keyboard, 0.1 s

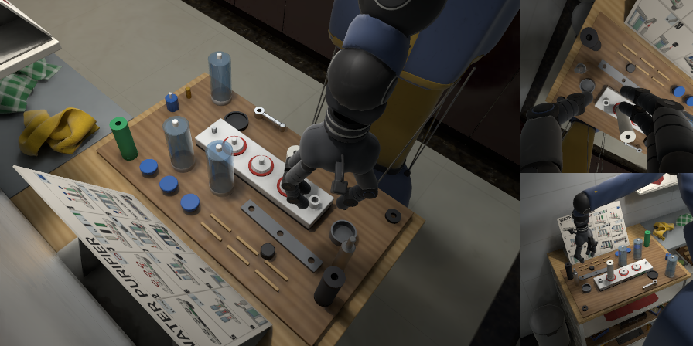R 130 559 350, 1 100 1, -98 0 20, 45, tips 0 -34 177, 15 33 178, -15 33 178. Camera 760, 3 82 58, 100 -4 0

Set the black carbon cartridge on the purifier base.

> d6 f6 s23 x1
